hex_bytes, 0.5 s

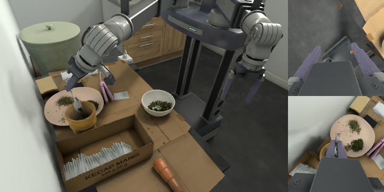R -234 381 485, -58 79 21, 41 5 91, 5. L 356 432 512, 0 100 0, -99 0 10, 80. Camera 608, 2 65 76, 100 -4 0

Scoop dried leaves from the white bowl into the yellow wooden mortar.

9267C039C92AD72670ECF800801800800800800000
